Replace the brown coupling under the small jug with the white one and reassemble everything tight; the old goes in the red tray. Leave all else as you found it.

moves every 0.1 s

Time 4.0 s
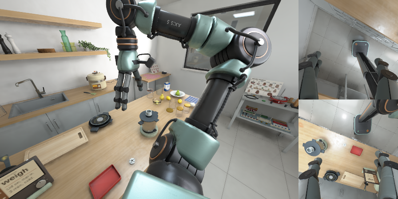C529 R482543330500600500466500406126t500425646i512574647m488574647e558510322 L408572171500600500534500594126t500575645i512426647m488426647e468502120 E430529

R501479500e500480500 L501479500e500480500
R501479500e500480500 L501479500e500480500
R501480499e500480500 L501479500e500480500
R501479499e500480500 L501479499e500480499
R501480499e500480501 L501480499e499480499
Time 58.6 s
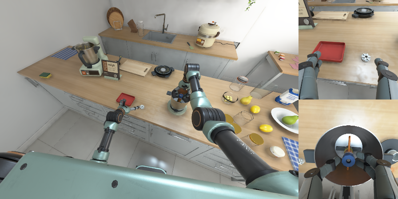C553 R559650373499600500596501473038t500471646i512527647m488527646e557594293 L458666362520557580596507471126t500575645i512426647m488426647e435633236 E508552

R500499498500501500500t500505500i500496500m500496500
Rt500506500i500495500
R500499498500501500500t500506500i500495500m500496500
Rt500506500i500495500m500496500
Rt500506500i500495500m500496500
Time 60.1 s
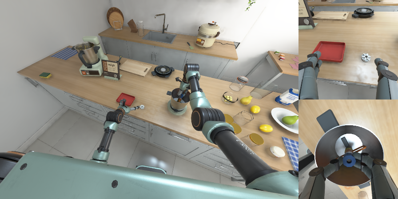C553 R559650372500600499565501576020t500482645i512519646m488518646e556595293 L458666362520557580596507471126t500575645i512426647m488426647e435633236 E508552

R502496499500444500500
R502496499500444500500
R502496499501444500500
R501496500501443500500
R501496500500445500500
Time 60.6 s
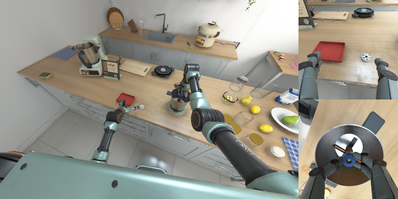C553 R560650372501600500467501595020t500482645i512519646m488518646e556595292 L458666362520557580596507471126t500575645i512426647m488426647e435633236 E508552

R501495500500444500500
R501495500500445500500
R500495500501443500500
R500495500501444500500
R500495500500444500500
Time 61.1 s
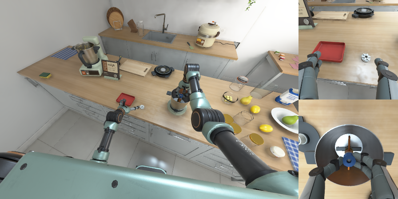C553 R560650372501600500402500521020t500482645i512519646m488518646e556595292 L458666362520557580596507471126t500575645i512426647m488426647e435633236 E508552

R500495499500444500500
R499495499501444500500
R499498498500444500500
R499499498500444500500
R500499499500447500500
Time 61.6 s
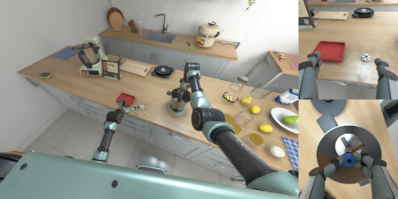C553 R560648373500600501432501426019t500482645i512519646m488518646e556595293 L458666362520557580596507471126t500575645i512426647m488426647e435633236 E508552

R500500498500467500500
R500499498500488500500
hold
hold
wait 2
Rt500535480
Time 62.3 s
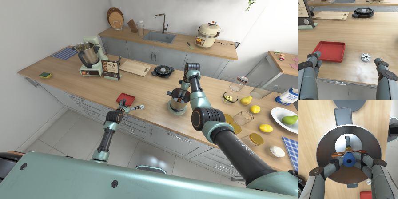C553 R560648373500600501457500410019t500482645i512519646m488518646e556595293 L458666362520557580596507471126t500575645i512426647m488426647e435633236 E508552

hold
hold
R500485497500501500500
R501474495501504500500
R501477487504513502500
R501490478507522504500
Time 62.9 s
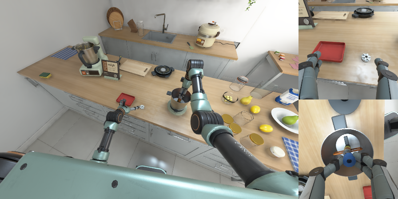C553 R560641369498600505445503417019t500482645i512519646m488518646e556598290 L458666362520557580596507471126t500575645i512426647m488426647e435633236 E508552

R502496474508527505500
R503497470508533507500
R503499466509539510500
R504502463509543512500
R505504464507545514500
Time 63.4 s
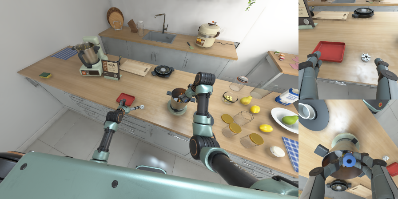C553 R561641353492597525404500470019t500482645i512519646m488518646e556619271 L458666362520557580596507471126t500575645i512426647m488426647e435633236 E508552

R505508466504546515500
R506512469501546515500
R507517474497546515500
R508522478493546514500
R509526482490545512500
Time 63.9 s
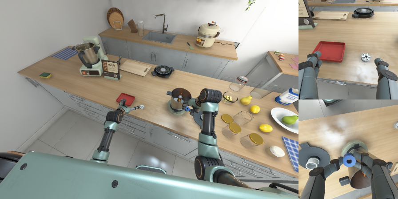C553 R565650340491595529419476553019t500482645i512519646m488518646e560628253 L458666362520557580596507471126t500575645i512426647m488426647e435633237 E508552

R510530485488545510500
R510532487488546508500
R511533487488547507500
R511533486488547505500
R511533486488548504500
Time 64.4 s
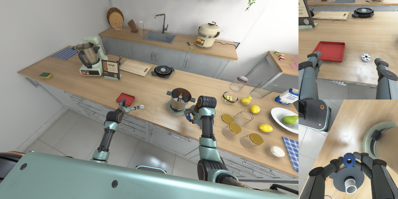C553 R571668332496599512490487599019t500482645i512519646m488518646e562630249 L458666362520557580596507471126t500575645i512426647m488426647e435633237 E508552

R510533487489547502500
R511534487490547500500
R508533489492537499500
R504531493496522499500
R502525497498510499500i500470486m500471486
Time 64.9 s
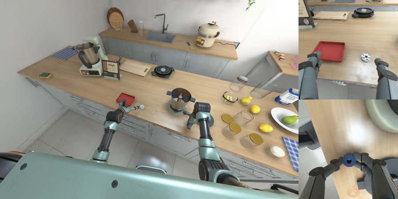C553 R575686327500600499551501586019t500482645i512519646m488518646e564629249 L458666362520557580596507471126t500575645i512426647m488426647e435633237 E508552

R500515498
R500506499
R499501499
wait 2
Rt500531483i500473487m500474487
R500500499500499500500t500515494i500487496m500488496
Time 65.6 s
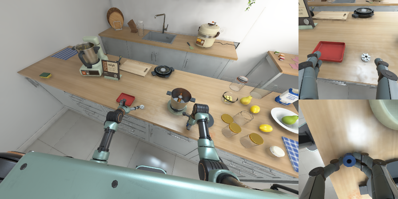C553 R575689327500600499551501586019t500482645i512519646m488518646e563629249 L458666362520557580596507471126t500575645i512426647m488426647e435633237 E508552

Rt500499500i500500501m500500501
R500500499500499500500t500498500i500502500m500502500
Rt500498500i500503500m500503500
R500498500501500500500t500498500i500505500m500504500
R500488501503502501500t500491500i500511500m500511500
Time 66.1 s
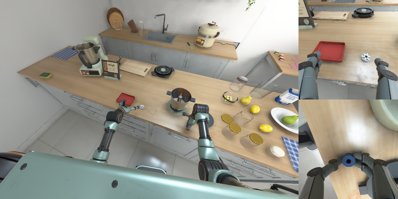C553 R575689327500600500550500586026t500478645i512521646m488521646e563630249 L458666362520557580596507471126t500575645i512426647m488426647e435633237 E508552

R499479502507505503500t500487500i500515500m500515500
R499478504515509506500t500490500i500510500m500510500
R498483506523511510500i500505500
R497487508526512513500
R496489509526512514500
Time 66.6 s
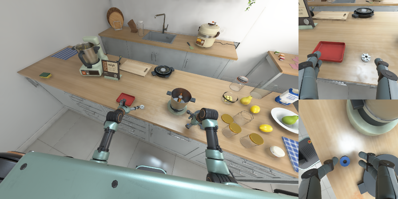C553 R574680331489595530565484575050t500466645i512533646m488533646e570632235 L458666362520557580596507471126t500575645i512426647m488426647e435633237 E508552

R496491509526512515500
R496492510526511516500
R496492510525510517500
R496492509524509518500
R497493508523507518500
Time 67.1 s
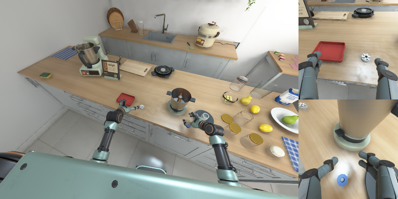C553 R571675337476569568582477552050t500466645i512533646m488533646e577631217 L458666363520557580595507471126t500575645i512426647m488426647e435633237 E508552

R497493508521506516500
R498493508518505514500
R497495507515504513500
R497495506514503512500
R497495506514502512500
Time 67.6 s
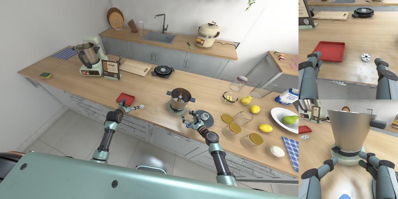C553 R570671343468531590592487537050t500466645i512533646m488533646e576631215 L458666363520557580596507471126t500575645i512426647m488426647e435633237 E508552

R497495506513501512500
R497495506513501512500
R497494507514501513500
R498494505512501511500
R499495502507501505500
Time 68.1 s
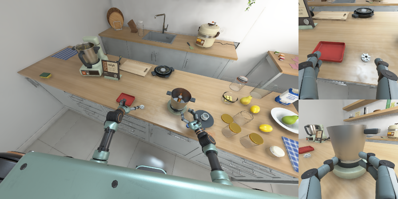C553 R569669346467503594594500533050t500466645i512533646m488533646e573632221 L458666363520557580596507471126t500575645i512426647m488426647e435633237 E508552

R500498500
hold
hold
Rt500497501i500503501m500503501
Rt500481502i500519502m500519502
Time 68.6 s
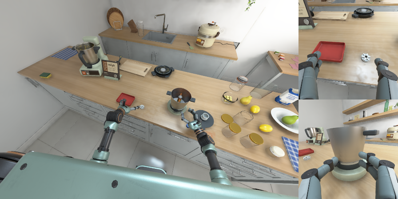C553 R569669347467500594594500533050t500466646i512533647m488534646e572632222 L458666363520557580596507471126t500575645i512426647m488426647e435633237 E508552

Rt500456496i500544497m500544497
Rt500443485i500555488m500555488
Rt500449479i500549482m500549482
Ri500533482m500533482
hold
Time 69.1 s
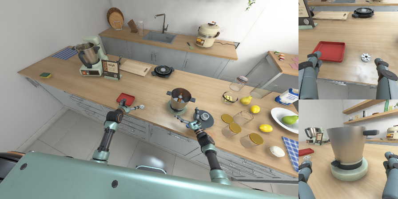C553 R569669347467501594594500533126t500405632i512594634m488595634e573632222 L458666363520557580596507471126t500575645i512426647m488426647e435633237 E508552

Rt500493494
Rt500495495
Rt500500499i500498501m500498501
R497498506t500505504i500494504m500494504
R493498517501501500500t500505504
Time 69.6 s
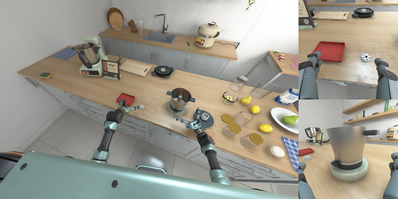C553 R568669348467501594594500533126t500399627i512599631m488599631e572632223 L458666363520557580596507471126t500575645i512426647m488426647e435633237 E508552

R491499525t500505504i500494503m500494503
R490499528t500506505i500495503m500495503
R490499529i500495503m500495503
R490499528t500505504i500495504m500495504
R491498526t500505504
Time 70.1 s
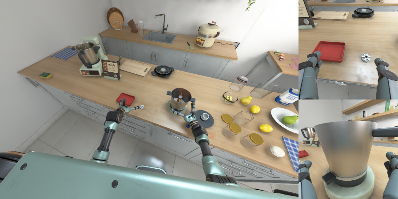C553 R564669362468500595595500532126t500407634i512591636m488591636e568632238 L458666362520557580596507471126t500575645i512426647m488426647e435633237 E508552

R492498524t500505503i500494504m500494504
R494499517t500504503i500493504m500493504
R497499506t500504503i500493504m500493504
Ri500495503m500495503
Rt500503503i500496503m500496503
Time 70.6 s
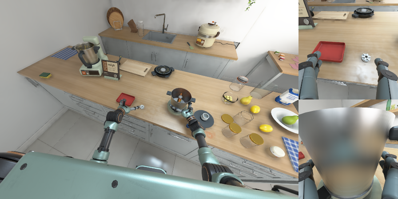C553 R561668370468500595595500532126t500413638i512583641m488583641e566630246 L458666362520557580596507471126t500575645i512426647m488426647e435633237 E508552

Rt500504503i500497502m500497502
Rt500505503i500497502m500497502
Rt500506504i500496503m500496503
Rt500505503i500496503m500496503
Rt500504503i500495503m500495503
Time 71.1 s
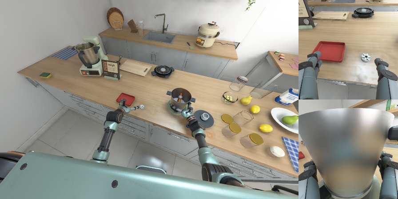C553 R561668370468500595595500532126t500420643i512578645m488578645e566630246 L458666362520557580596507471126t500575645i512426647m488426647e435633237 E508552

Rt500505502i500493502m500493502
Rt500504502i500493501m500493501
Rt500505501
Rt500499499i500500501m500495500
Ri500500501m500495500
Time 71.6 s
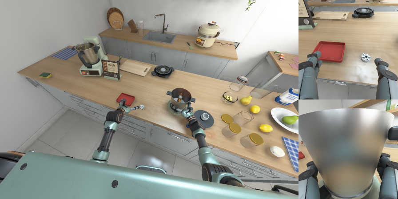C553 R561668370468500595595500532126t500424644i512573646m488570646e566630246 L458666362520557580596507471126t500575645i512426647m488426647e435633237 E508552

Rt500504502i500496502m500498501
Rt500522507i500482504m500486504
Rt500540508i500469505m500472505
Rt500550505i500461504m500463503
Rm500463503
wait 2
R500499500
hold
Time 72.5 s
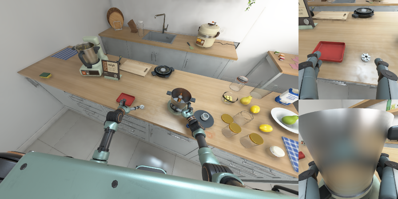C553 R561668370468500595595500532125t500426646i512571647m488567647e566630246 L458666362520557580596507471126t500575645i512426647m488426647e435633237 E508552

hold
R499493500
R499487500
R499475500
R500466499
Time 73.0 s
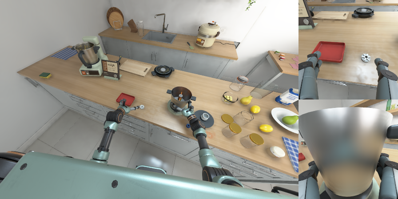C553 R561665369468501595595500532126t500426646i512571647m488567647e566631242 L458666362520557580596507471126t500575645i512426647m488426647e435633236 E508552

R499460499
R499457499
R499457500
R500460500t500547505i500461504
R500461499
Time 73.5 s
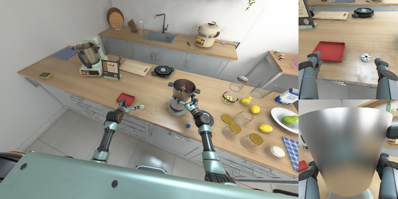C553 R561643370468501595595500532126t500426646i512571647m488567647e567632237 L458666362520557580596507471126t500575645i512426647m488426647e435633237 E508552

R499466499
R499478499
hold
R500496498
hold
hold
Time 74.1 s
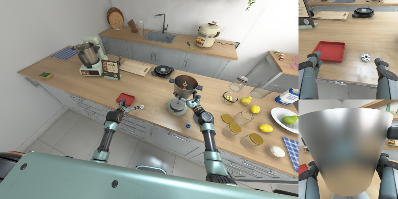C553 R561636370468500595595500532126t500426646i512571647m488567647e568632235 L458666362520557580596507471126t500575645i512426647m488426647e435633236 E508552

B500500499
B500500493
B500500481
Rt500546505i500460504 B500501467
B500501454
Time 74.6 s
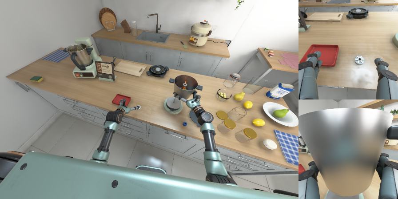C553 R561636370468500595595500532126t500426645i512571647m488567647e568632237 L458666362520557580596507471126t500575645i512426647m488426647e435633235 E508552

B500501444
R500498498 B501501436
B501502429
B501502425
B500501424
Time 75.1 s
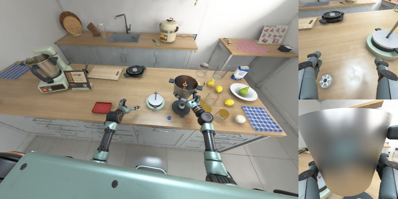C553 R561636370468500595595500532126t500426645i512571647m488567647e567632237 L458666362520557580596507471126t500575645i512426647m488426647e435633234 E508552

B500501426
B500501431
B501501440
B501501448
B500501459
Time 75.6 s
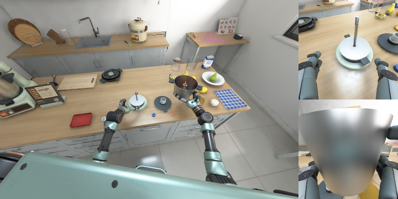C553 R561636370468500595595500532126t500426646i512571647m488567647e567632237 L458666362519557580596507471126t500575645i512426647m488426647e435633236 E508552

B500501473
Rt500545505i500459504 B500500487
hold
hold
B500500500
Lt500503499i500497499m500497499
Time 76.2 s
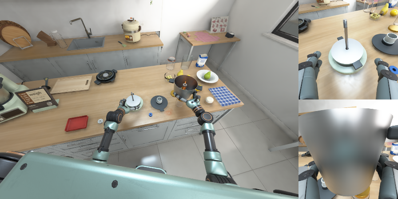C553 R561636370468500595595500532126t500426645i512571647m488567647e568632236 L458666362520557580596507471126t500575645i512426647m488426647e435633237 E508552

Lt500511494i500489495m500489495
Lt500520487i500479488m500479488
Lt500523482i500476484m500476484
Lt500519484i500481486m500481486
Lt500510490
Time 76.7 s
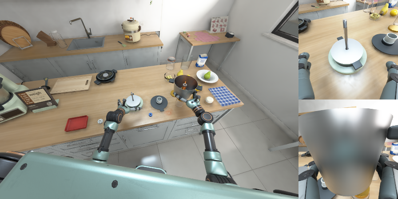C553 R561636370468500595595500532126t500426645i512571647m488567647e568632235 L458666362520557580596507471126t500598630i512403633m488403633e435633236 E508552

Lt500504496
hold
Rt500544505i500458504 Lt500499501i500502501m500502501
L501503505t500490509i500511507m500511507
L503509513t500496504i500503503m500503503
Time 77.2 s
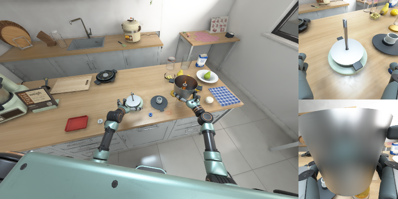C553 R561636370468500595595500532126t500426645i512570647m488567647e568632236 L458667363520557580596507471126t500600627i512401631m488401631e435633238 E508552

L505514519t500499501i500501501m500501501
L506516521t500495504i500504502m500504502
L506516522t500494505i500503501m500503501
L505516522500499500500t500494505i500503501m500503501
L504515520t500496503i500503502m500503502
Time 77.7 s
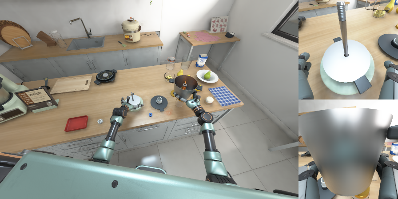C553 R561636370468500595595500532126t500426645i512570647m488567647e568632235 L462676376519557580596507472126t500592635i512407634m488407634e439633249 E508552

L504514519t500490506i500506504m500506504
L503509512t500499501i500500499m500500499
Li500502501m500502501
L500499499
hold
